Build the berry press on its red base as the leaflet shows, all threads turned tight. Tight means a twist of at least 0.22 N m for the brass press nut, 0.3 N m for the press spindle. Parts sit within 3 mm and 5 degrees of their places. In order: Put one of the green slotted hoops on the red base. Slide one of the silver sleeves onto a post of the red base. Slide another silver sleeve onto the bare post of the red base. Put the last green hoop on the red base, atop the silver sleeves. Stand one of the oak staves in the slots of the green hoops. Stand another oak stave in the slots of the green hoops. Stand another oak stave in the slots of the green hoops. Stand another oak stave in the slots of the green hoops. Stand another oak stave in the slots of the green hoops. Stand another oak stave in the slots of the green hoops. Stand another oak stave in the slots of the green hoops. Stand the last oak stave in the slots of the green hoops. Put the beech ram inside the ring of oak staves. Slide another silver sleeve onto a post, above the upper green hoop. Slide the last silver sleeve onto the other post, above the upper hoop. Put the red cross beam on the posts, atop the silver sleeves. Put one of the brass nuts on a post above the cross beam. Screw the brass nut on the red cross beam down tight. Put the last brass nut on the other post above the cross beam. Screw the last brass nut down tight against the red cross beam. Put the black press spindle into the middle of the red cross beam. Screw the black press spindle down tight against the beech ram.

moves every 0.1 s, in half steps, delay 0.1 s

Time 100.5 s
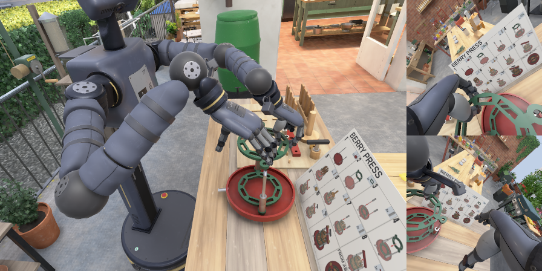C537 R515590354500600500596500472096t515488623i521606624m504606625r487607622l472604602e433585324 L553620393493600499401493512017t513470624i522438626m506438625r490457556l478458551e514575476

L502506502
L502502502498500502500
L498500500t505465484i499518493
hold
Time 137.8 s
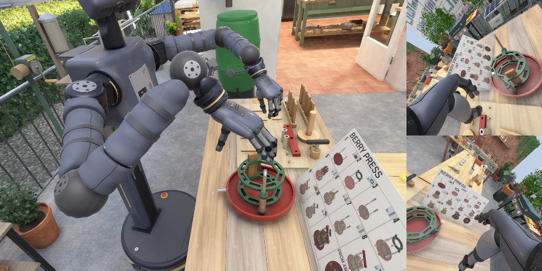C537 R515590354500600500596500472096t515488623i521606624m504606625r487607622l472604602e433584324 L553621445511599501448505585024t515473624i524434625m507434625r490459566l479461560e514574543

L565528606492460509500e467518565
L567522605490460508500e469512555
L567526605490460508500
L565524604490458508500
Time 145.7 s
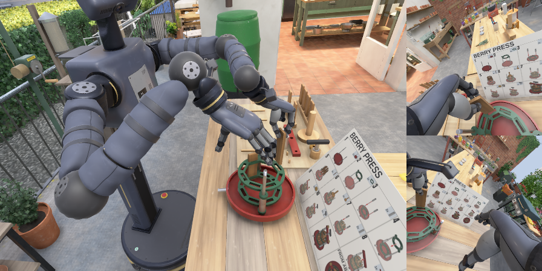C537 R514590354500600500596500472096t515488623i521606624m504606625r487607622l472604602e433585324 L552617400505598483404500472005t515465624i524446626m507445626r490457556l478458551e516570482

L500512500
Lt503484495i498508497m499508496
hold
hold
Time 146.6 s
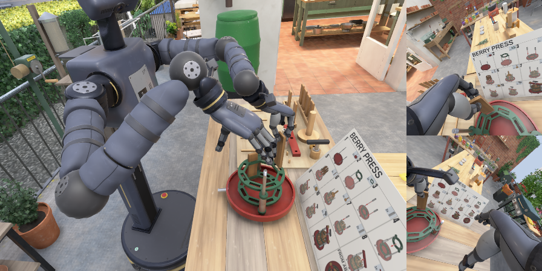C537 R515590354500600500596500472096t515488623i521606624m504606625r487607622l472604602e433585324 L552619400506599484404501471005t516465624i524446626m507445625r490457556l478458551e516571481

L500502502503496496500
L500502502
L500504500
L498506500
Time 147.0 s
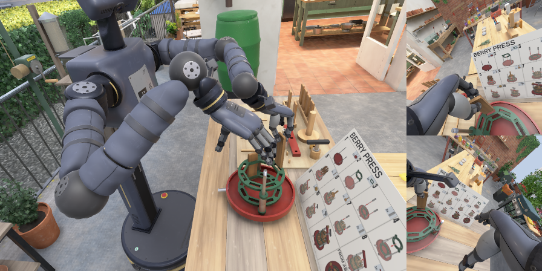C537 R515590354500600500596500472096t515488623i521606624m504606625r487607622l472604602e433585324 L552620400508599486405503469005t516465624i524446626m507445625r490457556l478458551e515571480

L500508500
L500514500
L500516500
L498512502
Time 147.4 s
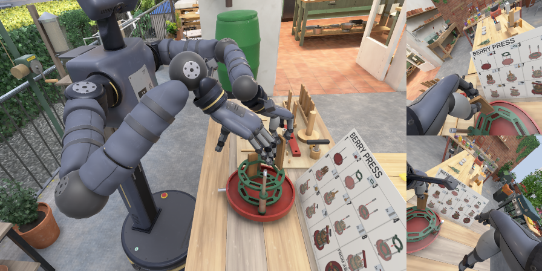C537 R515590354500600500596500472096t515488623i521606624m504606625r487607622l472604602e433585324 L552623400508599485405503469005t516465624i524446626m507445625r490457556l478458551e515572480

hold
hold
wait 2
L502510500
L502524500
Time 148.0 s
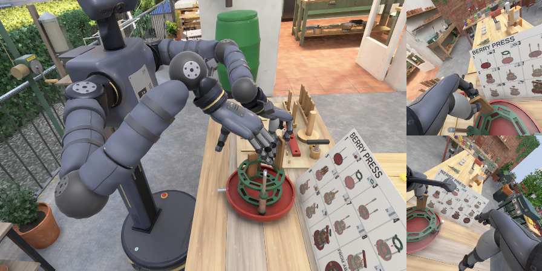C537 R515590354500600500596500472096t515488623i521606624m504606625r487607622l472604602e433585324 L552623400508599485405503469005t516465624i524446626m507445625r490457556l478458551e515573480

L500540500
L498552500e498542498
L498556500
L500550500
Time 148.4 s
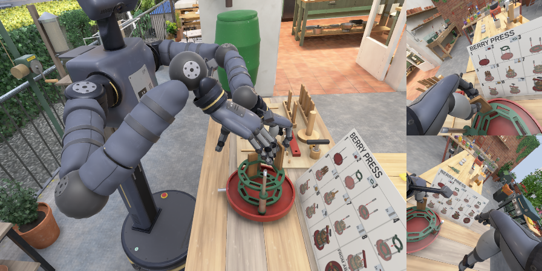C537 R515590354500600500596500472096t515488623i521606624m504606625r487607622l472604602e433585324 L552633400508599486405503469005t516465624i524445626m507445625r490457556l478458551e515581480

L500536500
L500522500e498520502
L500512500e498522502
L500508502e498520500
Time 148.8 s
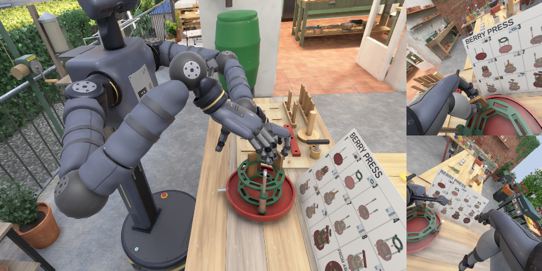C537 R515590354500600500596500472096t515488623i521606624m504606625r487607622l472604602e433585324 L552640400508599486405503469005t516465624i524445626m507445625r490457556l478458551e514586480

L500510502e498514500
L500512500t501485495i498508497
L500516500
L500516500
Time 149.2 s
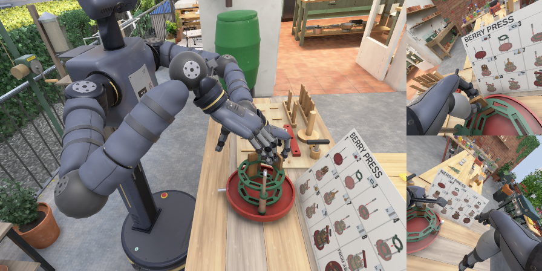C537 R515590354500600500596500472096t515488623i521606624m504606625r487607622l472604602e433585324 L552642400508599486405503469005t516465624i524445626m507445625r490457556l478458551e514588480

L500512500
hold
hold
hold
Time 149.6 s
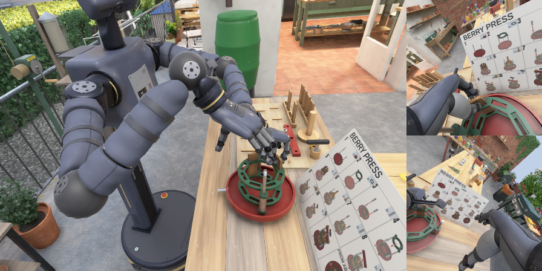C537 R514590354500600500596500472096t515488623i521606624m504606625r487607622l472604602e433585324 L552644400508599485405503469005t516465624i524445626m507445625r490457556l478458551e514589480

hold
L500510502502500502500
L500516502
L500516500
L500512500t501488496i499506498m499506497
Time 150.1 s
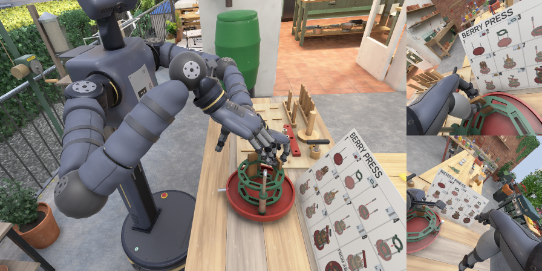C537 R515590354500600500596500472096t515488623i521606624m504606625r487607622l472604602e433585324 L552647400507599486405502469005t516465624i524445626m507445625r490457556l478458551e513590479

Lt500496499i500502499m500502499
L500502502t500501500i500499500m500499500
Lt500502500i500498500m500498500
Lt500503500i500497500m500497500
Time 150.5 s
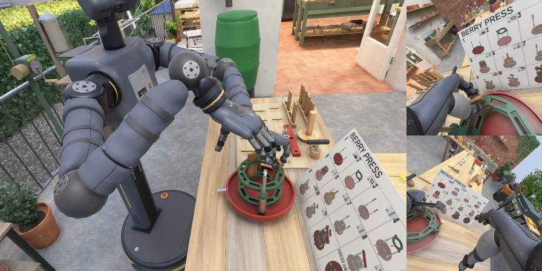C537 R515590354500600500596500472096t515488623i521606624m504606625r487607622l472604602e433585324 L552647401507599486405502469008t515467624i524444626m507444626r490457556l478458551e513591479

Lt500504500i500496500m500496500
Lt500506500i499491500m500491500r500500503l500502504
Lt500503500r500501504l500501503
Lm499495500r500502507l501502506
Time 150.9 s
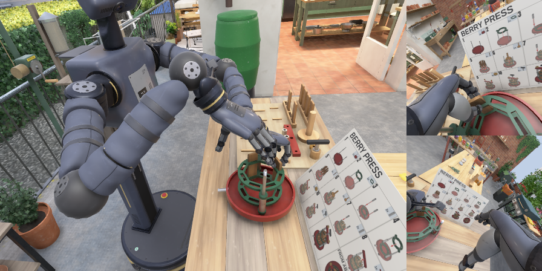C537 R515590354500600500596500472096t515488623i521606624m504606625r487607622l472604602e433585324 L552648401507599486405502469021t515472624i523436626m507436626r490458558l478460553e513591479

Li500498500r500501504
L500496500r500499503l500500503
L500486500r500500502l500500502
L500470502r500500502
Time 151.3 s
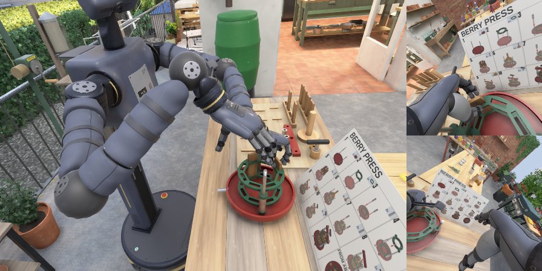C537 R515590354500600500596500472096t515488623i521606624m504606625r487607622l472604602e433585324 L552646400507599486405502469023t515472624i523434626m506434626r490458563l478460557e513590479

L504444513l501501502
L510428531500502500500r500500501
L526444568502504500500r500501501e527466572
L539476603502506502500t500501500i500499500m500499500e529478601
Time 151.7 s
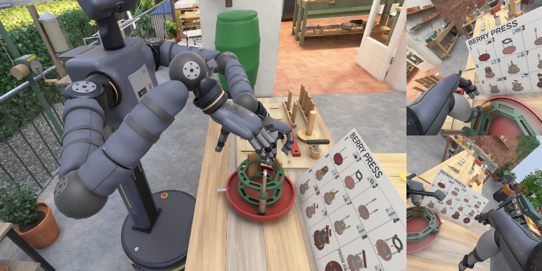C537 R514590354500600500596500472096t515488623i521606624m504606625r487607622l472604602e433585324 L554634408507599486404503471023t515472624i523434626m506434626r490459565l479461559e517584488

L546498621504508503500r500501501e522492620
L545506625504510501500e513494623
L544508622504510501500
L544506621504510503500
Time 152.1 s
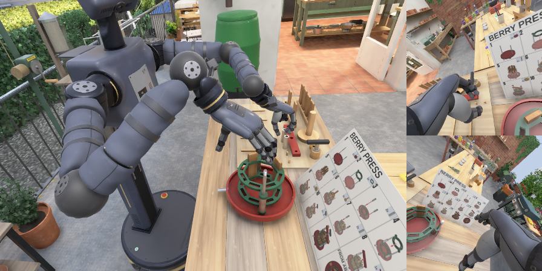C537 R515590354500600500596500472096t515488623i521606624m504606625r487607622l472604602e433585324 L564635434505599488403502477025t515473624i523434626m506434626r490460566l479461559e521583514

L546506619506512503500e485496609
L546508621506512501500e481490600
L544506622506512501500e476490595
L544506622504512501500e470494590
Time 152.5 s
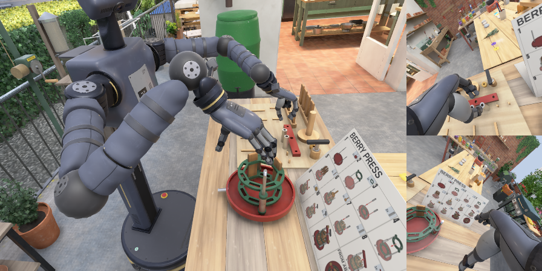C537 R515590354500600500596500472096t515488623i521606624m504606625r487607622l472604602e433585324 L574636461503600492401502486025t515473624i523434626m506434626r490460566l479461559e517581536

L546506621504512501500
L544508621506512501500
L544508621506512501500
L546508621504512501500e464494558
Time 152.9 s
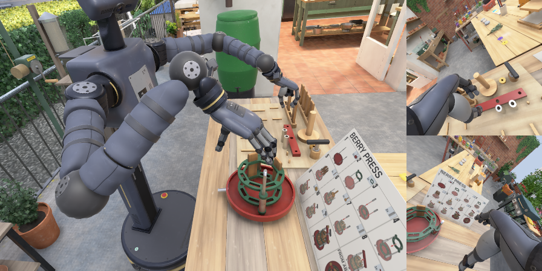C537 R515590354500600500596500472096t515488623i521606624m504606625r487607622l472604602e433585324 L584638487501600495400501496025t515473624i523434626m506434626r490460566l479461559e509581552

L546506621504512501500
L544504621504512501500
L544508621504510501500
L544508619504508501500
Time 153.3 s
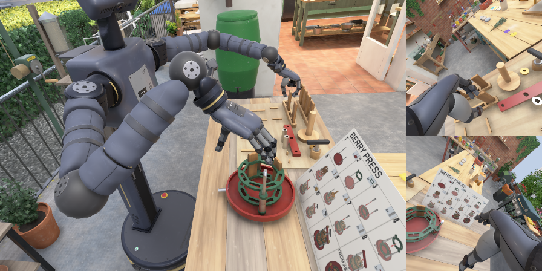C537 R515590354500600500596500472096t515488623i521606624m504606625r487607622l472604602e433585324 L594639513500600498400500504025t515473624i523434626m506434626r490460566l479461559e503581561

L542506612504508501500
L537506603504508501500e500500502
L529510583e505500497
L523514559502504498500
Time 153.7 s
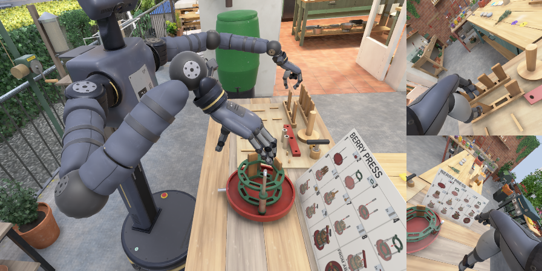C537 R515590354500600500596500472096t515488623i521606624m504606625r487607622l472604602e433585324 L602641535499600500400499509025t515473624i523434626m506434626r490460566l479461559e502581562

L512518533
L504518513
L500512502
hold
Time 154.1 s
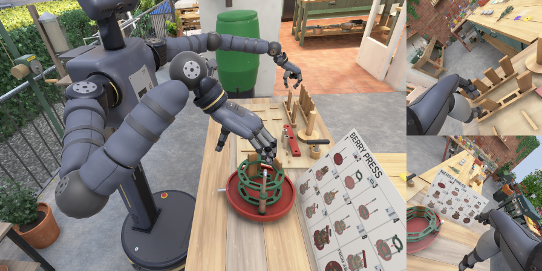C537 R515590354500600500596500472096t515488623i521606624m504606625r487607622l472604602e433585324 L603645540499600500401499510025t515473624i523434626m506434626r490460566l479461559e503583561

hold
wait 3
L500510498500498500500
L500522498
L500536498498498500500
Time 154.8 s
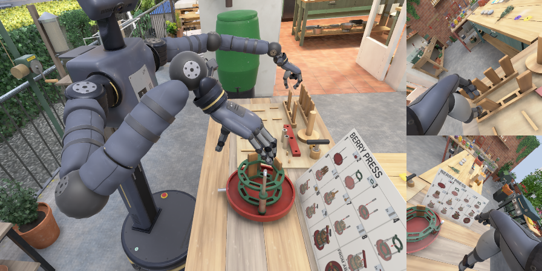C537 R515590354500600500596500472096t515488623i521606624m504606625r487607622l472604602e433585324 L603646540500600501400500509025t515473624i523434626m506434626r490460566l479461559e503584561

L500542500
L500534500
L500522500
hold
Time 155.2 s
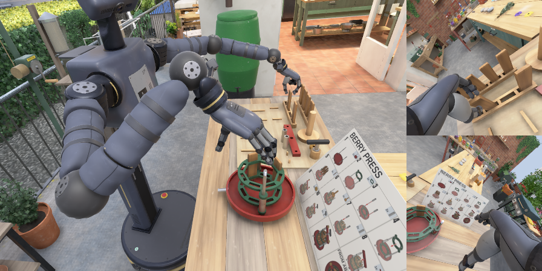C537 R515590354500600500596500472096t515488623i521606624m504606625r487607622l472604602e433585324 L604654540500600500400500509025t515473624i523434626m506434626r490460566l479461559e504587559

L498502500
hold
Lt500494500i500506500m500506500
hold
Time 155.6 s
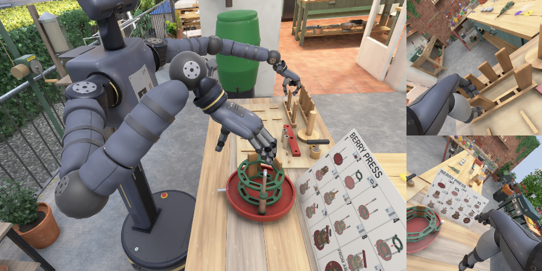C537 R515590354500600500596500472096t515488623i521606624m504606625r487607622l472604602e433585324 L603654539500600500400500509023t515472624i523434626m506434626r490460566l479461559e503587560

Li500507500m500506500
Lt500495500i500507500m500506500
Lt500496500i500507500m500506500
L500500500t500496500i500507500m500506500
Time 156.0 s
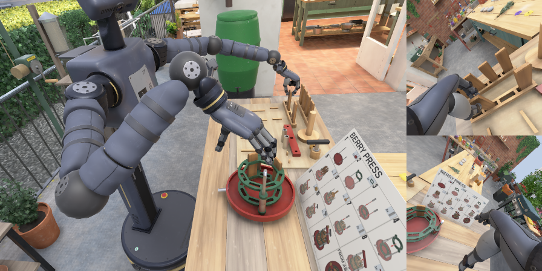C537 R515590354500600500596500472096t515488623i521606624m504606625r487607622l472604602e433585324 L603654539500600500400500509008t515466625i524443626m506442626r490460566l479461559e503587560

Lt500499499i500503499m500502499
Lt500492498i499504498m500503498r500500499
Lt501486495i499506497m500505497r500500497l500499498
Lt502482494i498507497m499507497l501500497
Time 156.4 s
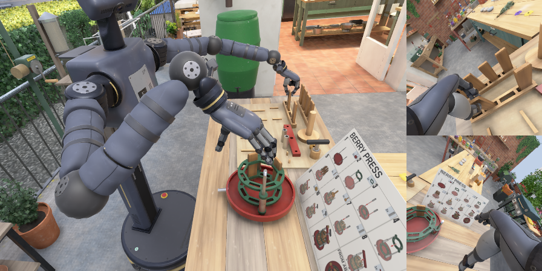C537 R515590354500600500596500472096t515488623i521606624m504606625r487607622l472604602e433585324 L603654539500600500400500509006t515466625i524445626m507444625r490460565l479461559e504588560

Li498508497m499507496r500500497l501499497
Li498509497r500500497l501499498
Ll501500498
Lm500507497r500500497l500500498
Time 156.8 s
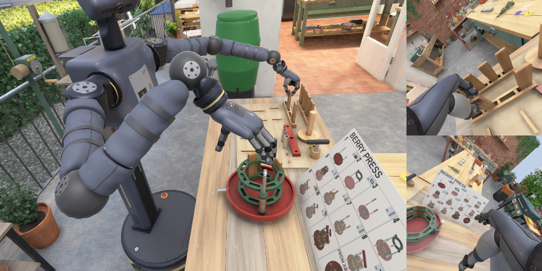C537 R515590354500600500596500472096t515488623i521606624m504606625r487607622l472604602e433585324 L603654539500600500400500509005t515465624i524445626m506444625r490460561l479460555e504588559

hold
L500492500r500499497l500500498
L500478500
L498452498r500499498l500499498
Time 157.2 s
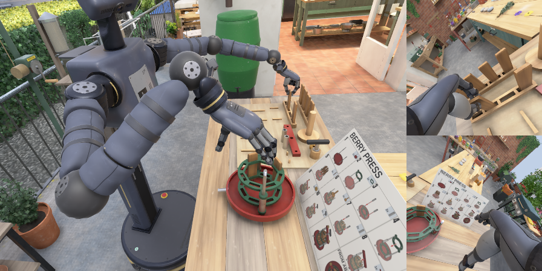C537 R515590354500600500596500472096t515488623i521606624m504606625r487607622l472604602e433585324 L604652539500600500400500509005t515465624i524445626m507444625r490459558l479460553e503587560

L497424495
L484410477e486458522
L464416442500502500500r500499499l500499499
L447434414500506500500
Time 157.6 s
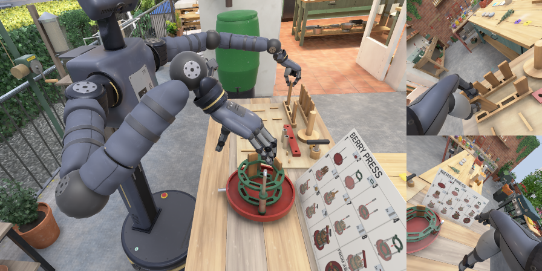C537 R515590354500600500596500472096t515488623i521606624m504606625r487607622l472604602e433585324 L600635533500600500400500509005t515465624i524445626m507444625r490459557l478459552e501579564

L438456398500508500500
L436468390500508502500r499499499
L436472390500508502500e507486493
L436472388500510500500e512484488
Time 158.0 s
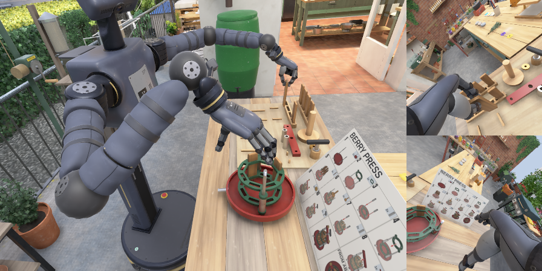C537 R515590354500600500596500472096t515488623i521606624m504606625r487607622l472604602e433585324 L586627511500600500401500515005t515465624i524445626m507444625r490458556l478458551e499576566

L434472387500512500500e516486483
L432472389500512502500
L434470389500512502500
L436472390500512502500
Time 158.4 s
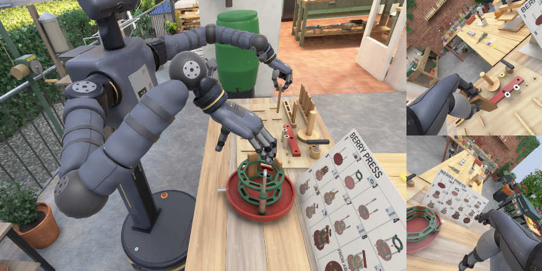C537 R515590354500600500596500472096t515488623i521606624m504606625r487607622l472604602e433585324 L572621487500600500403500523005t515465624i524445626m507444625r489457556l478458551e504574561

L436470390500512500500e534484452
L434470389500512500500e535482446
L434472389500512502500e537480434
L434472387500512502500e536478430
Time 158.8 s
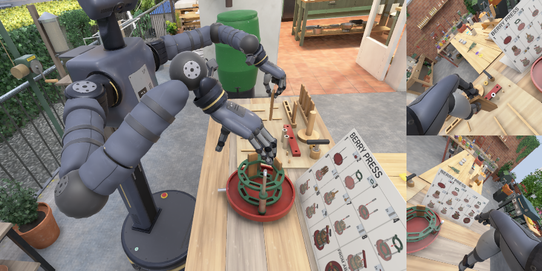C537 R515590354500600500596500472096t515488623i521606624m504606625r487607622l472604602e433585324 L557615463500600500405500532005t515465624i524445626m507444625r489457556l478458551e511570549

L434472387500512500500t503483494
L434472389500512500500
L436472390500510500500
L436472390500510500500e521476402
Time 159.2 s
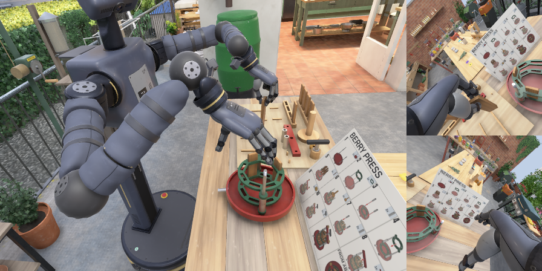C537 R515590354500600500596500472096t515488623i521606624m504606625r487607622l472604602e433585324 L543609439500600501408500540005t515465624i524445626m507444625r489457556l478458551e518566529

L434472389498510500500e513474399
L434474389498508502500e506478393
L434474389500508502500e499480390
L442496401500508500500e493488399
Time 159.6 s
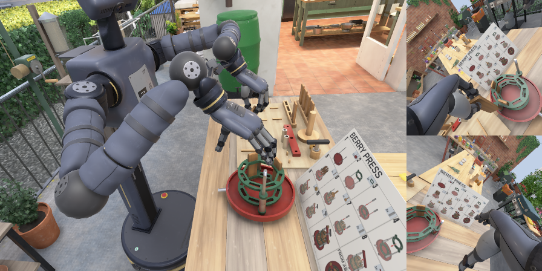C537 R515590354500600500596500472096t515488623i521606624m504606625r487607622l472604602e433585324 L529603414500600500411500546005t516465624i524445626m507444625r489457556l478458551e520561506

L452534421
L471560452
L487568481
L498556498
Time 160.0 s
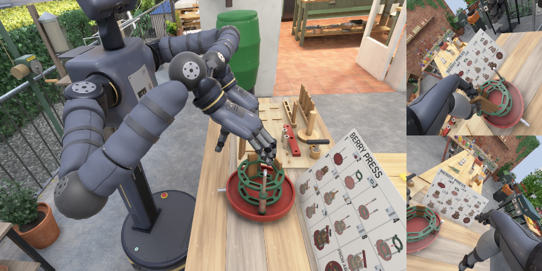C537 R515590354500600500596500472096t515488623i521606624m504606625r487607622l472604602e433585324 L521614402500600500412500548005t516465624i524445626m507444625r489457556l478458551e519566494

L501538504
L500520502
L498508500
hold
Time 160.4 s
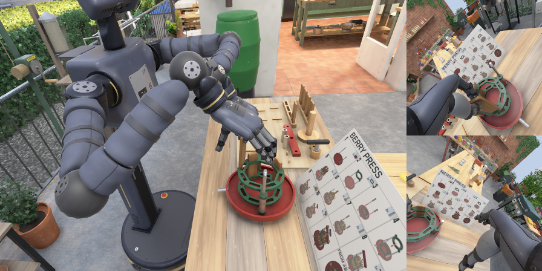C537 R515590354500600500596500472096t515488623i521606624m504606625r487607622l472604602e433585324 L521619403500600500412500548005t516465624i524445626m507444625r489457556l478458551e519569494

hold
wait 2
Li497510496
hold
L500498502499500496500
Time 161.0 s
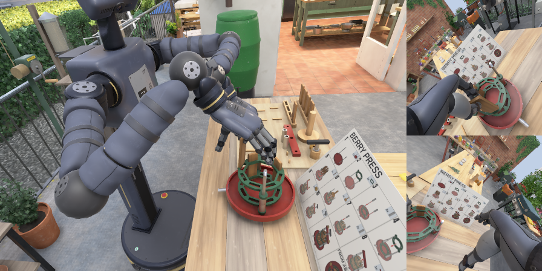C537 R515590354500600500596500472096t515488623i521606624m504606625r487607622l472604602e433585324 L521619403500600500412500548005t516465624i523445626m507444625r489457556l478458551e519569494

L500498502497498493500
L500498502497496493500
L500500502499496496500
hold
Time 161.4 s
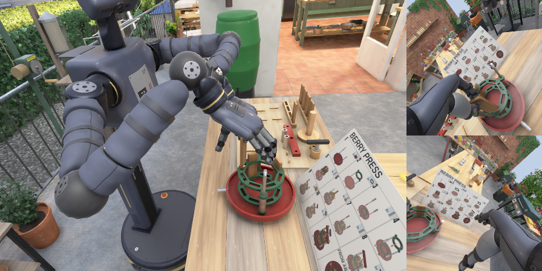C537 R515590354500600500596500472096t515488623i521606624m504606625r487607622l472604602e433585324 L522619403504600498411505546005t516465624i523445626m507444625r489457556l478458551e519569494

hold
L498500502500500498500
hold
hold
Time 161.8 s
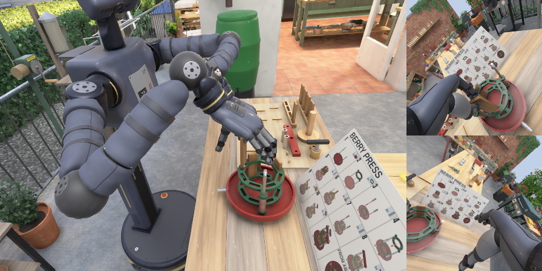C537 R515590354500600500596500472096t515488623i521606624m504606625r487607622l472604602e433585324 L521619403505600498411505545005t516465624i523445626m507444625r489457556l478458551e519569494

hold
hold
L502498500498502502500
hold
L500500502500502502500
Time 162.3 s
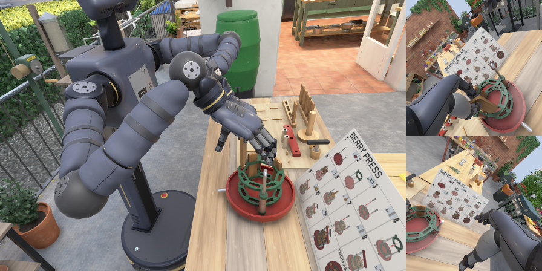C537 R515590354500600500596500472096t515488623i521606624m504606625r487607622l472604602e433585324 L522619403505600497411505546005t516465624i523445626m507444625r489457556l478458551e519569494

L498502502500502500500
L498504500
L500506500e500498500
L500508500e500498500
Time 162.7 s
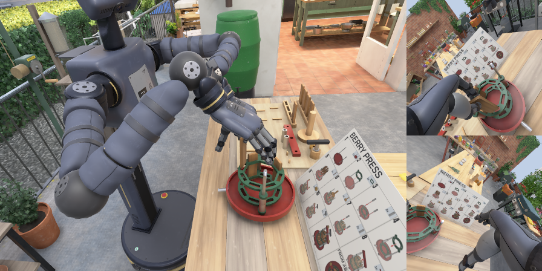C537 R515590354500600500596500472096t515488623i521606624m504606625r487607622l472604602e433585324 L521620403505600497412505547005t516465624i523445626m507444625r489457556l478458551e519569495

L500512500e500500500
L498516500e500510498
L500510500e500504500
Le500500500
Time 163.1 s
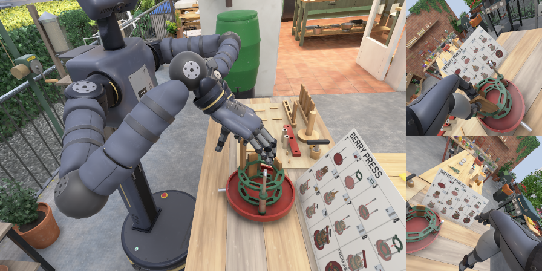C537 R515590354500600500596500472096t515488623i521606624m504606625r487607622l472604602e433585324 L521622403505600497412505547005t516465624i523445626m507444625r489457556l478458551e519570494

hold
hold
hold
hold
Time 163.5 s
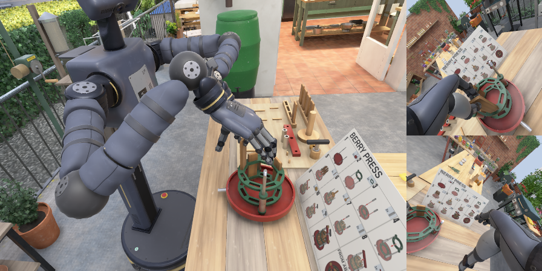C537 R515590354500600500596500472096t515488623i521606624m504606625r487607622l472604602e433585324 L521622403505600497412505547005t516465624i523445626m507444625r489457556l478458551e519570494

L500510502
L500524502
L500542500
L500552500
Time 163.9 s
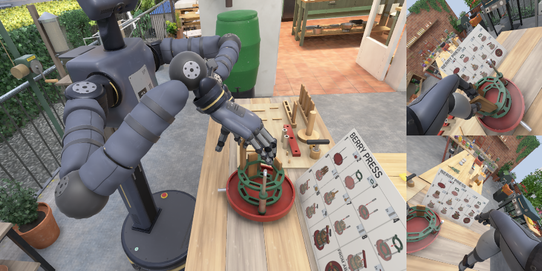C537 R515590354500600500596500472096t515488623i521606624m504606625r487607622l472604602e433585324 L522627403505600497412505547005t516465624i523445626m507444625r489457556l478458551e519573494

L500556500
L500550500
L498538500
L498524502t502484494m499506497
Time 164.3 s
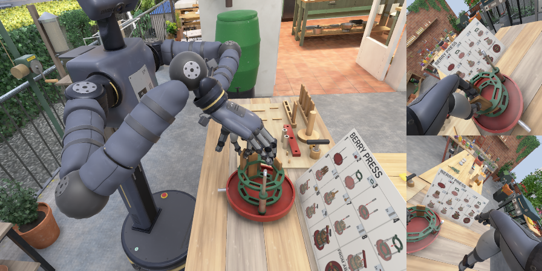C537 R515590354500600500596500472096t515488623i521606624m504606625r487607622l472604602e433585324 L521638403505600497412505547005t516465624i523445626m507444625r489457556l478458551e519580494

L500512502
L500508500e500498500
L500510500
L500512500
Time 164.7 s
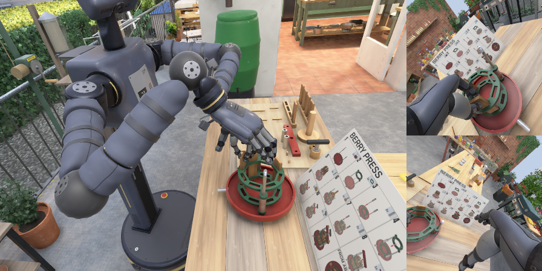C537 R515590354500600500596500472096t515488623i521606624m504606625r487607622l472604602e433584324 L521641403505600497412505547005t516465624i523445626m506444625r489457556l478458551e519580494

L500514500
L500514500
hold
hold
